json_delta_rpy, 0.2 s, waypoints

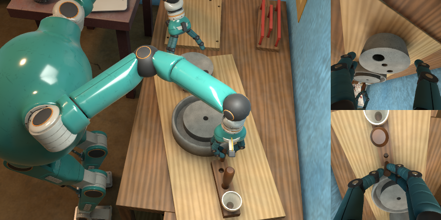R 577 -262 949, 0 0 -100, -100 7 0, 5, tips 0 -12 145, 12 10 146, -12 10 147. L 503 182 920, 23 -43 -88, 87 49 -1, 126, tips 0 75 145, 12 -74 147, -12 -74 147. Base. Camera 361 -799 1960, 3 57 -82, 100 -7 -1

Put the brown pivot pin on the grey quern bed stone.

{"right": {"position": {"x": -6.9, "y": 44.6, "z": 13.0}, "rotation": {"roll": 0.0, "pitch": 0.1, "yaw": 0.0}, "grip": 0.00, "thumb": {"thumb_x": 0.0, "thumb_y": 11.0, "thumb_z": -5.0}, "index": {"index_x": 0.0, "index_y": -7.9, "index_z": -3.0}, "middle": {"middle_x": 0.0, "middle_y": -9.9, "middle_z": -4.0}}, "left": {"position": {"x": -0.1, "y": 0.4, "z": 0.0}}, "base": {"forward": -0.1, "left": 0.3, "turn_left": 0.0}}
